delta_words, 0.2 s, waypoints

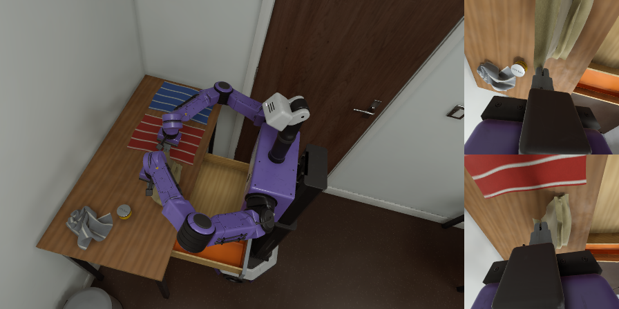R -157 1078 750, -16 99 4, 97 17 -19, 2. L -197 1079 551, -17 98 4, 96 18 -21, 2. Base. Camera 1365, 11 82 56, 99 -14 0

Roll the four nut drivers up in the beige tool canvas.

R right 10 up 2 near 2 tipleft 1 close 2 L right 10 up 2 near 1 tipleft 1 close 1 B500500500
